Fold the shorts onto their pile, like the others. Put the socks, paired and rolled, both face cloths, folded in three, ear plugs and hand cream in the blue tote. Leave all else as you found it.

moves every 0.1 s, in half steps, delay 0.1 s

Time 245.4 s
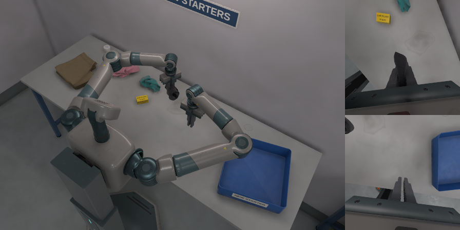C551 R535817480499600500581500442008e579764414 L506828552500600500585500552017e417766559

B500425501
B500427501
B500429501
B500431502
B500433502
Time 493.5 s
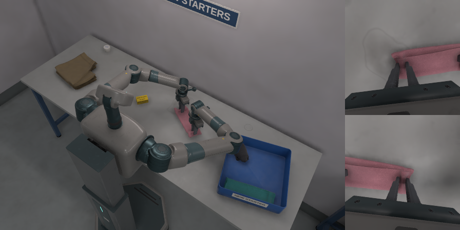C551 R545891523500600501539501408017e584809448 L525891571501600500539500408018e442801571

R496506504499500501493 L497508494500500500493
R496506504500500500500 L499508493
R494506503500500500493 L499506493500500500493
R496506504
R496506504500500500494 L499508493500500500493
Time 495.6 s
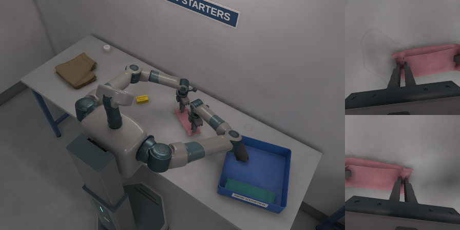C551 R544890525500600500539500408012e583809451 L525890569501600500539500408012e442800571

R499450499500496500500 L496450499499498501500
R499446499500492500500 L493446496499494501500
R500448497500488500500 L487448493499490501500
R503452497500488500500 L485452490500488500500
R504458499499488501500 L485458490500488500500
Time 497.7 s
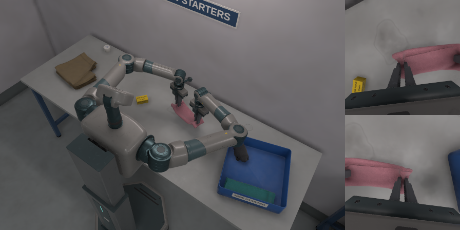C551 R548864526500600500566500425011e587794450 L517864563500600500565500424012e433785577

R507462510499468499500 L475462469500466500500
R506464511499466499500 L475464469500468500500
R506466511500466500500 L475466469500468500500
R506468511500466500500 L476468467499468501500
R506470511500468500500 L475470466499468501500e491480503
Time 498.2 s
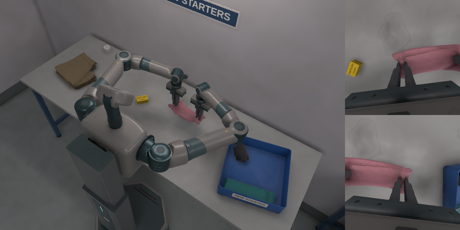C551 R550857528500600499581500441011e586789451 L512856557500600500581500441012e430781579

R506474511501468499500 L476474464500468500500
R504476513501468499500 L478476466500468500500
R503482511500472500500 L482482470500472500500
R503486509500478500500 L486486477499478501500
L490492484
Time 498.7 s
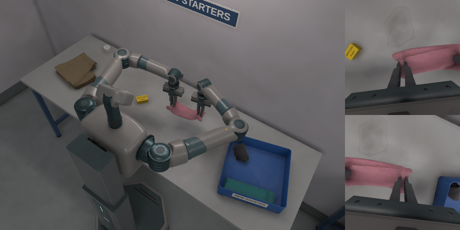C551 R552852531500600500592500462011e586786453 L508851550500600500592500462012e428777580

hold
hold
L497498497500498500500
hold
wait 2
B500498500
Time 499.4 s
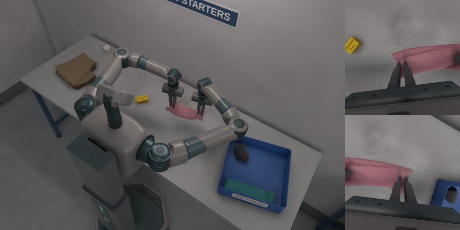C551 R552851531500600500594500465011e586786453 L507851548500600500594500465012e428777580

B499493500
B498486500
B497478500
B496470500
B495463500
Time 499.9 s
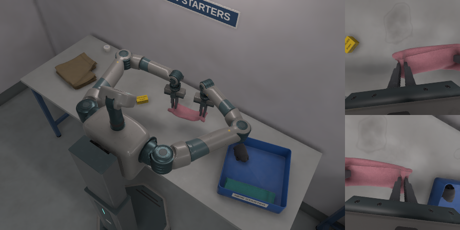C551 R557851527500600500594500465011e590786450 L511851544500600499594500465012e432777576

B494456500
R500498497 B493450500
B492445501
B492441501
B491436500
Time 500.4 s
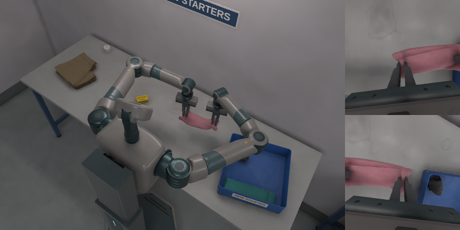C551 R575851509500600500594500465011e607786433 L530851526500600499594500465012e449777559

B490432500
B490429500
L500498497 B490428500
B490427500
B490426501
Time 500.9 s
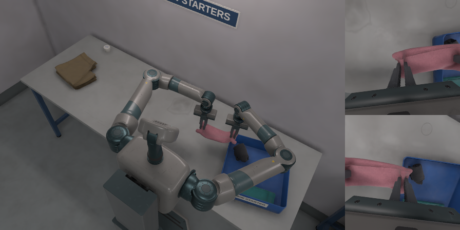C551 R602851484500600500594500465011e633786408 L557851500500600500594500465012e475777534

B490427501
B490429500
B490431500
B491434500
B491438500
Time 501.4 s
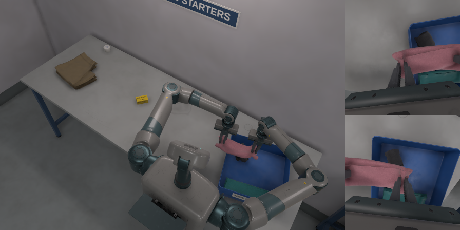C551 R629851457500600500594500466011e661786382 L584851474499600500594500466012e502777508

B492442500
B493447501
B494454500
B494460500
B495467500
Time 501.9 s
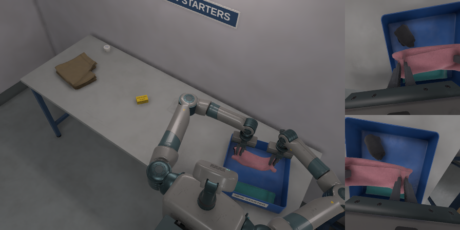C551 R650851438500600500594500466011e682786362 L605851455499600500594500466012e524777487

B496474500
B498482500
B499489500
hold
hold
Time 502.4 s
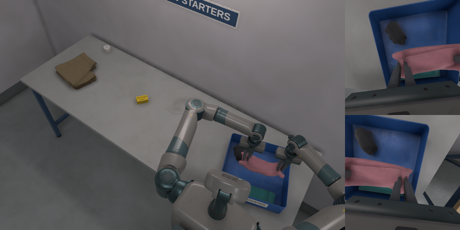C551 R658851431500600500594500466011e691786353 L612851447499600500594500466012e533777479

hold
hold
hold
hold
hold
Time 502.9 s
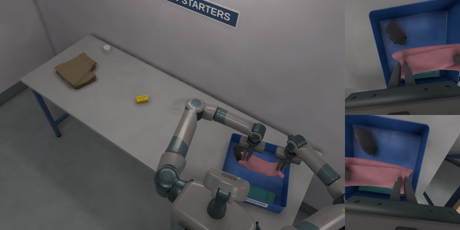C551 R657851431500600500594500466011e691786353 L612851448500600500594500466012e533777478

hold
R492508500 L492510500
R487522501 L487522501
R482538501 L480540503
R480550503 L477550505
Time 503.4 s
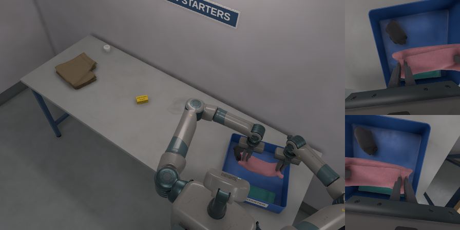C551 R656853431500600500594500466011e691787353 L611853448500600500594500466012e532778479

R480558503 L477558503501500499500
R482562501 L480564503
R487564501 L486564500
R493564499 L490566501
R499564499 L494566500
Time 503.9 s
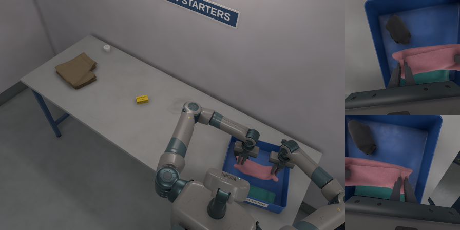C551 R653867432500600500594500466011e689795355 L607867449500600500594500465012e529787480

R500566497 L494566500e501540496
R500566497 L497566500e501536496
R500566497501500499500 L497564500
R500564497 L497566500
R499564499 L497564497
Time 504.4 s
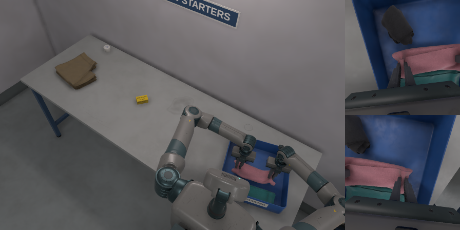C551 R653879432500600500594500465011e688801355 L607879449500600500594500465012e529793479

R499554499 L499554499
R499542499 L499540499
R499522499 L499524499
R499510499
hold
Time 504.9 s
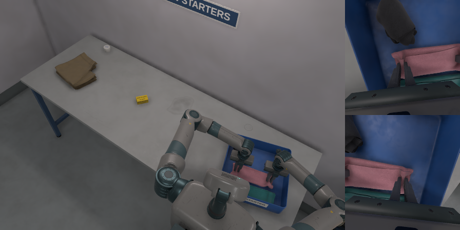C551 R653888432500600500594500465011e687806355 L607888449500600500594500465012e530799478

L499500499500500500500
hold
hold
R503498497500500500510 L494500500500500500510
R507498496500500500520 L490500501500500500519
R511498494 L486500503
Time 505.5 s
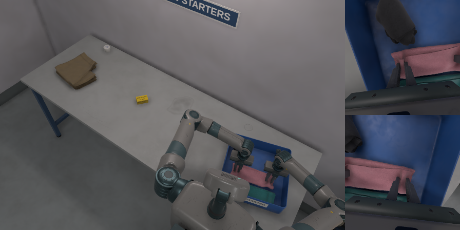C551 R654889431500600500594500465031e687806355 L607889449500600500594500465028e530800478

R513498493500500500509 L484498504500500500510
R513498493 L484498504
R513498493500500500510 L484498504500500500510
R513500493 L484498504
R511500494 L484500504
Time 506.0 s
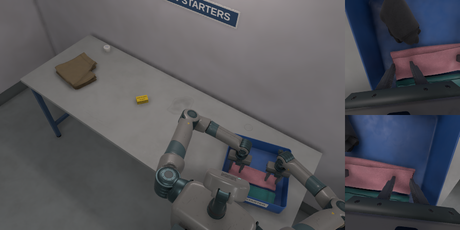C551 R656889430500600500594500465050e688806353 L604889450500600500594500465051e527800478

R509498494 L489500503500500500497
hold
R501498499
hold
hold
hold
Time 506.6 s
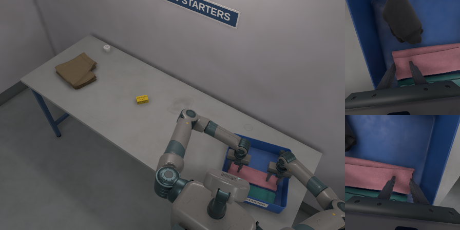C551 R658889430500600500594500465050e688806352 L603889450500600500594500465048e525800479

L497498500500500500503
hold
hold
L499498499500500500497
hold
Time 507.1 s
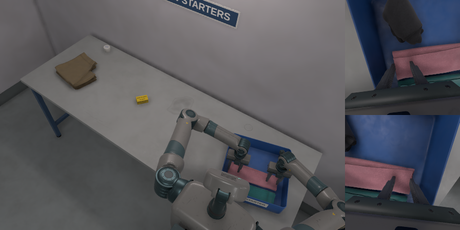C551 R658889430500600500594500465050e688806352 L602889451500600500594500465050e525800479

hold
R499484499 L499484499
R500468497 L499468499500500500503e503480503
R500446497 L499446499e499462507
R501432496500500500509 L496432499500500500508e499458507
